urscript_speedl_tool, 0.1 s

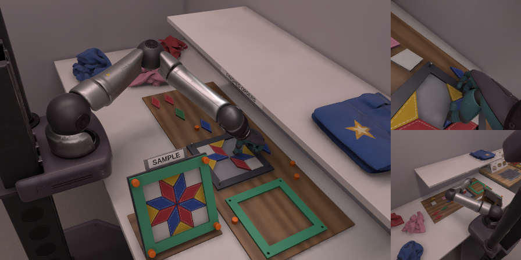R 235 834 897, -2 100 4, 88 0 47, 22, tips 17 20 107, 17 71 108, 7 43 65, -10 41 58, -22 40 52. Base. Camera 851, 4 64 77, 100 -7 0

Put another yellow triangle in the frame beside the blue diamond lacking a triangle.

speedl(in_tool([-0.001, 0.005, -0.023, 0.00, 0.00, 0.00]), a=5)
rq_move(195)
set_thumb([0.000, 0.000, 0.000])
set_index([0.000, 0.000, 0.000])
set_middle([0.000, 0.000, 0.000])
set_ring([0.000, 0.000, 0.000])
set_little([0.000, 0.000, 0.000])
set_base([0.000, 0.000, 0.00])
